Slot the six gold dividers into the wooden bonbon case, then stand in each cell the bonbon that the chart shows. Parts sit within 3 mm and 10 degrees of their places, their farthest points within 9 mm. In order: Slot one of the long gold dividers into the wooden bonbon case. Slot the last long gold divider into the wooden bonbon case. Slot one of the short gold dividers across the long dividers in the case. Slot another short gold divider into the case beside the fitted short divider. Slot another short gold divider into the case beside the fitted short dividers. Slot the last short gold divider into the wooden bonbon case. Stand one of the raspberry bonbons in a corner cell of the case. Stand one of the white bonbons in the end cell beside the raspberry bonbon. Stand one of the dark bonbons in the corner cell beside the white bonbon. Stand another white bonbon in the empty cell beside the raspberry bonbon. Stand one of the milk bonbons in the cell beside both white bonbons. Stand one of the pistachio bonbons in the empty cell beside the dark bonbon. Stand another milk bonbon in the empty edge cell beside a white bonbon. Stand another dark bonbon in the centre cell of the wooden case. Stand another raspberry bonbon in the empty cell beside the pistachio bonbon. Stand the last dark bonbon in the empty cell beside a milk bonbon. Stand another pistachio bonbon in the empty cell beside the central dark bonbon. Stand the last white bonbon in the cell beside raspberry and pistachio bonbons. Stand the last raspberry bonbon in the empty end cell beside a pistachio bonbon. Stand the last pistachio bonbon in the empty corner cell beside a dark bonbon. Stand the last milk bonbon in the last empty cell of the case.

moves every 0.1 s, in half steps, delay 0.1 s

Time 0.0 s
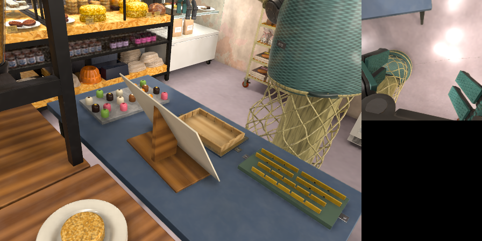C533 R510576597500600500463500593112e554492706

hold
B500500504
B500500514
R500500498 B500500529
R499500494 B500500543
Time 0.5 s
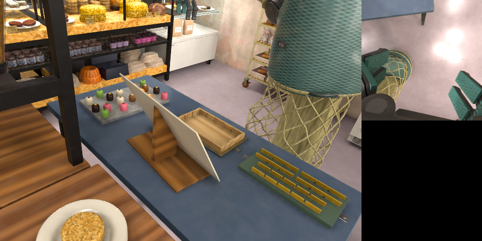C533 R510576593499600500461500592112e552492704

B500500554
B500500564
B500500571
R502500496 B500500574
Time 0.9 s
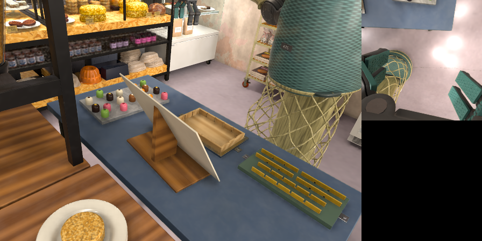C533 R510576565500600500446500584112e535492684

B500500574
R502498498 B500500572
B500500567
B500500559
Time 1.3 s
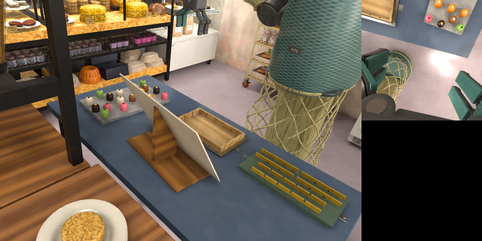C533 R517576531500600500429500570112e515492652

B500500548
R500500502 B500500534
B500500520
R500498504
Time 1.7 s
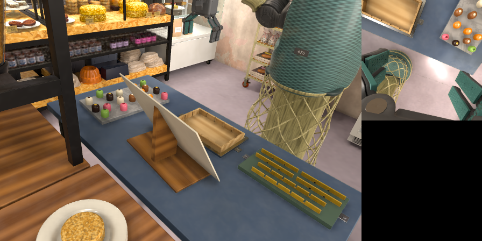C533 R525576512500600500420500561112e507492629

R500498504
hold
R502500500
hold
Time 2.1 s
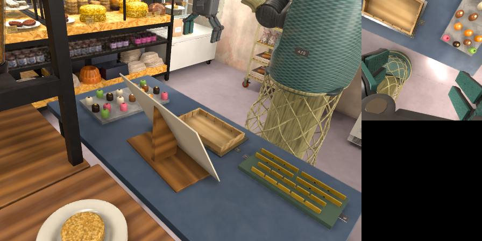C533 R525576512500600500420500560112e506492627

hold
hold
R510504487500496500460
R520510472500490500460
R532520450500482500460
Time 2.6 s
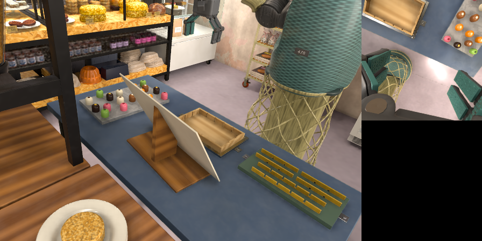C533 R526576510500600499419500558101e506492626

R545528431500476500460e499480411
R552532418500472500460e499482391
R557536412500470500463e503486381
R559536411500468500500e505490382
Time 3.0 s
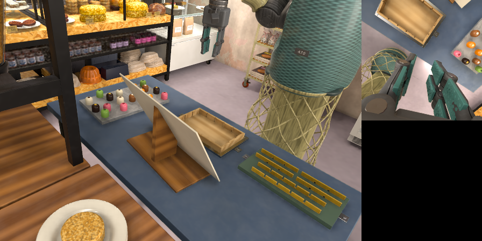C533 R535582495499600500410499543024e506487608

R559536411498468498500e508498382
R560534409498468498500e510502384
R559536411498468500500e514510385
R559536411498468500500e516514389
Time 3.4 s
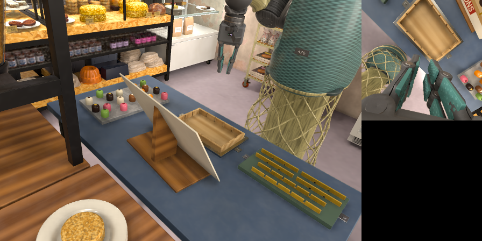C533 R548590476500600501402500520018e508486582

R557536410498468500500e519520392
R557536410498468498500e523522392
R559536411498468498500e525528394
R560536409498468500500e529532397
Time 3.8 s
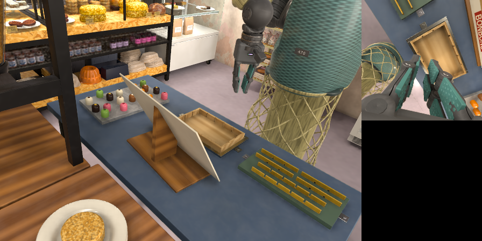C533 R560598457500600501400500497018e513489558

R559536411498468500500e533536399
R557536410498468500500e534538403
R557534410498468500500e536542406
R557536410498468500500e540546408
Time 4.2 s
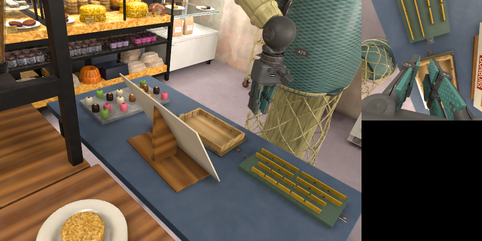C533 R572605437500600501404500473018e520497536

R557536410498468500500e545548411
R557536410498468500500e547550415
R560536409498468500500e550552418
R557538410498468500500e554554420
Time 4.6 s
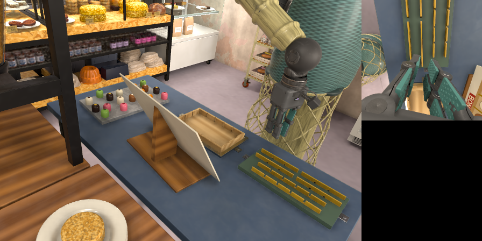C533 R585613418500600501413500451018e529507516

R555540414498468500500e553558426
R545546429498472500500
R532550450498476500500
R518544472498484500500
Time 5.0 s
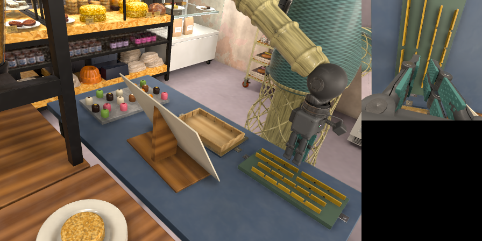C533 R595622402500600501425501434018e541519500

R505532489498490500500
R500516498
R498504500498498500500
hold
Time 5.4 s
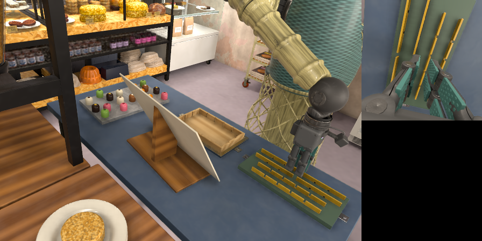C533 R597628399500600501430501429018e544525496

hold
R498506500
R494516497
R495522495e497520496
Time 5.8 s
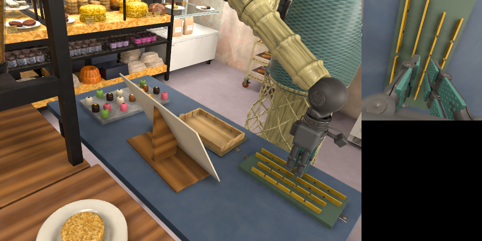C533 R596629399500600500430500428018e543525496

R493524495
R493524495
R494526497
R496524498
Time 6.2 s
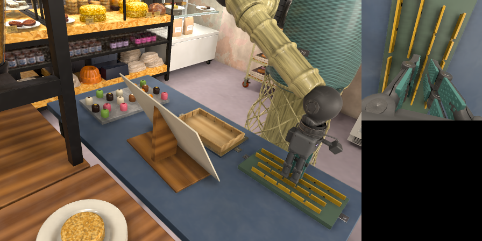C533 R595634398500600500430500428018e543529495

R496524498
R496520498
R498516500
R500508500
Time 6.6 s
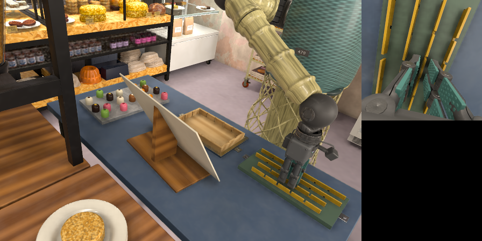C533 R594639398500600500430500428018e543531494

hold
hold
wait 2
R500500500500500500482
hold
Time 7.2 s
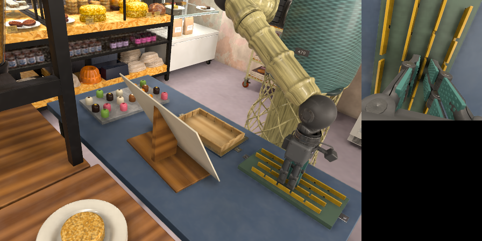C533 R594640398500600500430500428018e544532494

hold
hold
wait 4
R502490500e496500503
R502478500
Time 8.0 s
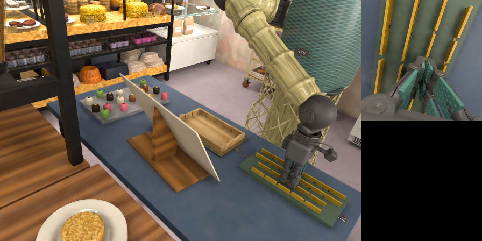C533 R594640398500600500430500428004e544532494

R500466502
R495458505
R481456526
R462458548e454464547
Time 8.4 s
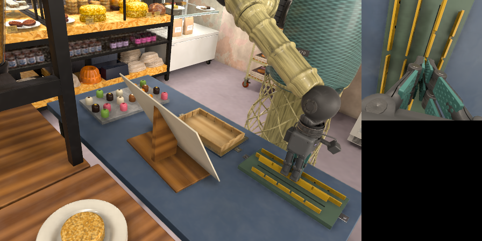C533 R593632399500600500430500428004e543528496

R445474568e438470559
R438490581e433474566
R435500585e435474571
R435500585e437478573
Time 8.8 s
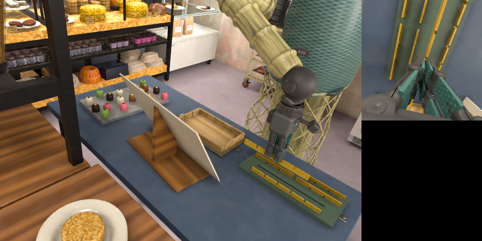C533 R582628414500600499430500429004e531521508

R433500586e438482575
R433500584e442486576
R433500584e446484580
R435500585e450486580
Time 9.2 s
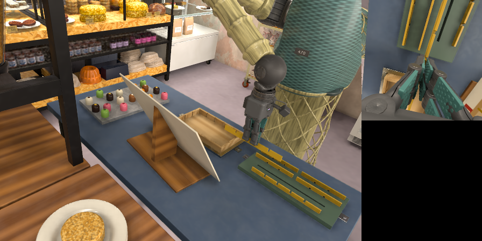C533 R567628432501600500430500428004e518517524

R435498583e452488583
R433500584e451492587
R435500585e455494589
R437500583e461496588
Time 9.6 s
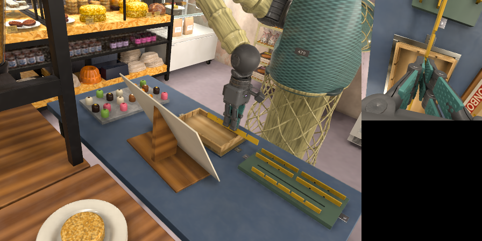C533 R553628450501600500430500428004e507514542

R445506574502500502500e466502578
R452514561
R471522537
R488524515
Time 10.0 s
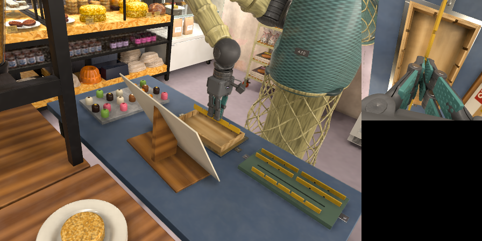C533 R542630465500600500430500429004e499514559

R498516502
hold
hold
hold
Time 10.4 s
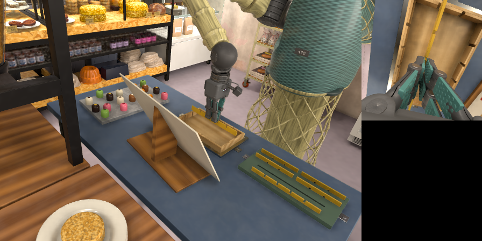C533 R541633466500600500430500428004e498515560

hold
hold
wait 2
R502498498
hold
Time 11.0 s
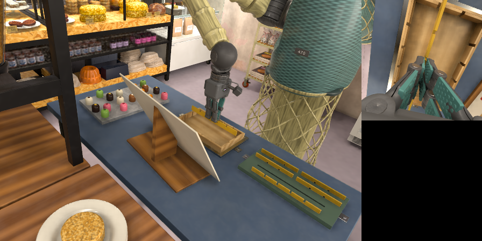C533 R541633466500600500430500428004e498515560

hold
hold
R502504502
R502508502
R504510502498500500500
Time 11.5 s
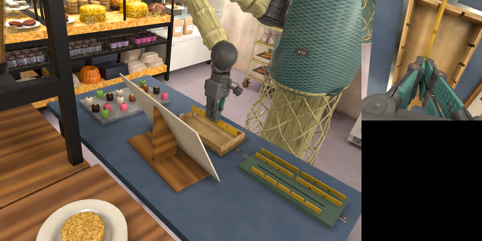C533 R542633466500600500430500428004e498515560

R504508502
R502508502
R502508500
hold
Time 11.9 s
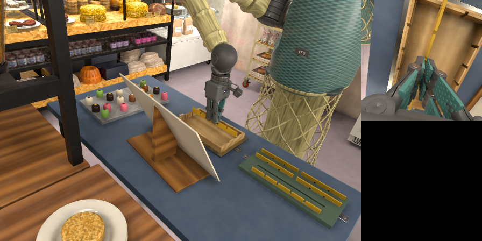C533 R542635466500600499430500428004e498516560

R500502500
hold
hold
R502506500e498508498
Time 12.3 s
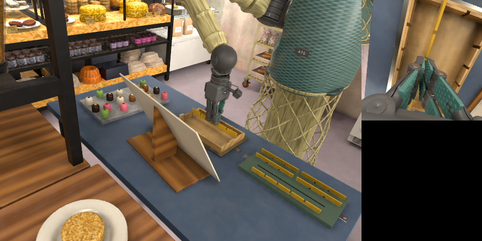C533 R542636466500600499430500428004e498516560

R502512498e499510494
R500514500500500502500e499510494
R500514500
R502514500
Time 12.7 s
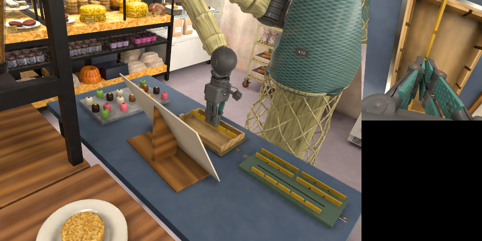C533 R542638466499600500430499428004e498518559

R500512500
R500508500
hold
hold
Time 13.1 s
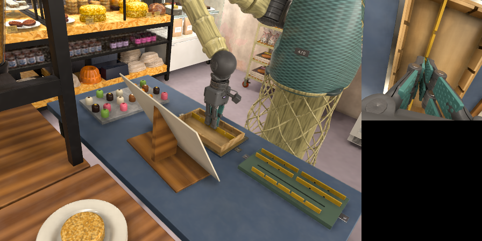C533 R542640466499600499430499428004e498519558

R502500500500500500512
hold
hold
R500498500
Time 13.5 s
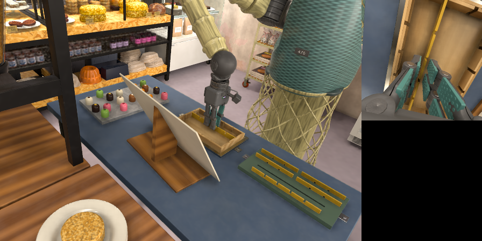C533 R542640466499600499430499428018e498519558

hold
hold
hold
hold
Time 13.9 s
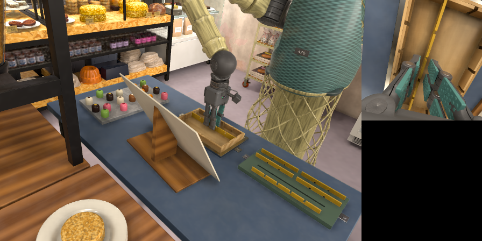C533 R542640466499600499430499428018e498519558

hold
R500486498
R502468496
R512450483
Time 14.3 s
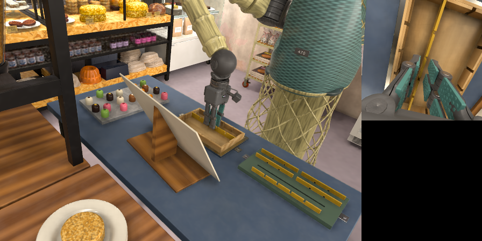C533 R542638466499600499430499428018e498518558

R524444465e517478480
R540462434e525490447
R553488414e534502418
R558500404e544508401
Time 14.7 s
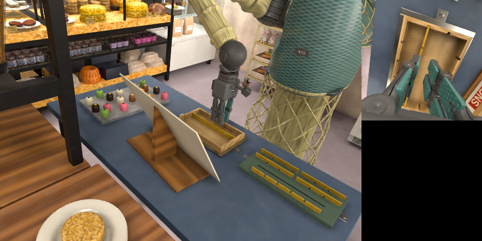C533 R548629456499600499430499428018e501514554

R560502405e546512405
R560500407500500500500e547514409
R558500406e551516412
R558500404e553520416
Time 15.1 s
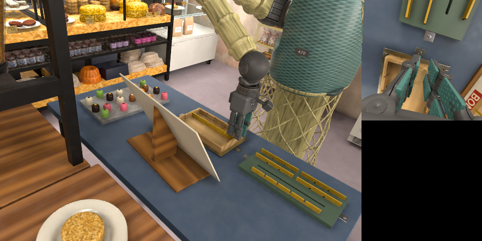C533 R560629436499600500430500429018e511516533

R558500406e556518420
R560500407e558522422
R558500406e560526425
R558502406e564532425
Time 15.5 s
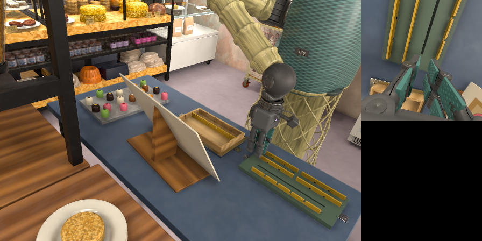C533 R573629415499600500430500429018e524521515

R556502406
R553506412
R548508423498498500500
R530518451
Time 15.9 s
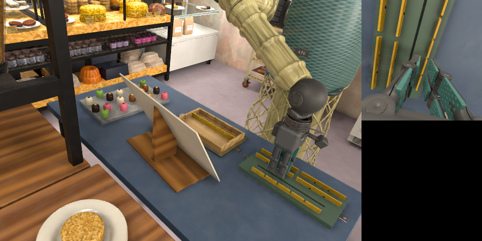C533 R585630396499600500430500428018e538527499

R513524477498500500500e517528480
R501518494
hold
hold
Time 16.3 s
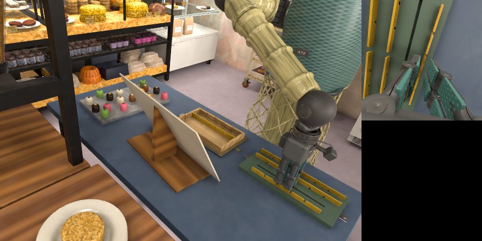C533 R588634391500600500430500428018e544533494

hold
R500506500
R500514500
R500522500
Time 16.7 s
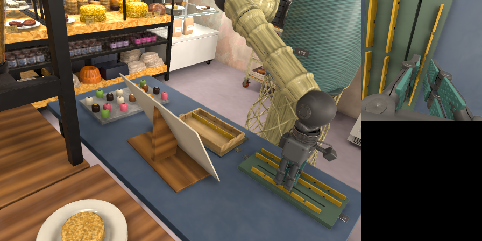C533 R588635391499600500430499428018e544533494

R500522500
R500520500
R500514500
hold
